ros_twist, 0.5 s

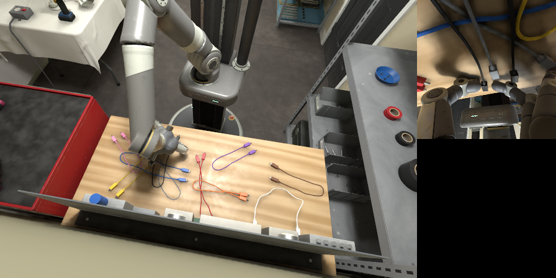R 413 -19 858, -48 6 -88, -25 -97 7, 20, tips 0 -23 157, 30 123 159, 0 20 160, -30 122 159. Base. Camera 760 216 1666, -45 -11 -89, -30 95 3

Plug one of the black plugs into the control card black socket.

twist: {linear: {x: -0.008, y: 0.006, z: 0.004}, angular: {x: 0.05, y: 0.02, z: 0.03}}
gripper: {position: 0.020}
thumb: {thumb_x: 0.000, thumb_y: 0.000, thumb_z: 0.000}
index: {index_x: 0.000, index_y: -0.003, index_z: 0.004}
middle: {middle_x: 0.000, middle_y: 0.000, middle_z: 0.000}
ring: {ring_x: 0.000, ring_y: 0.003, ring_z: -0.004}
cmd_vel: {linear: {x: 0.000, y: 0.000}, angular: {z: 0.000}}
